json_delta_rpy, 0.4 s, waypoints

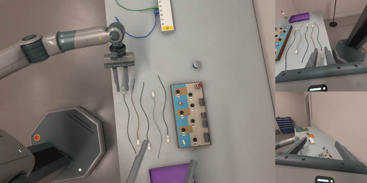R 424 -462 432, 94 23 -24, 21 -97 -11, 128. L 533 -197 48, -58 -50 -64, -65 76 0, 30. Camera 449 -342 1010, 11 8 -99, 58 -82 0

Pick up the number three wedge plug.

{"right": {"position": {"x": 0.0, "y": 0.4, "z": 0.2}, "rotation": {"roll": -0.1, "pitch": -0.1, "yaw": 0.0}}, "left": {"position": {"x": -0.5, "y": -0.7, "z": -13.7}, "rotation": {"roll": 0.1, "pitch": -0.4, "yaw": 0.3}}}
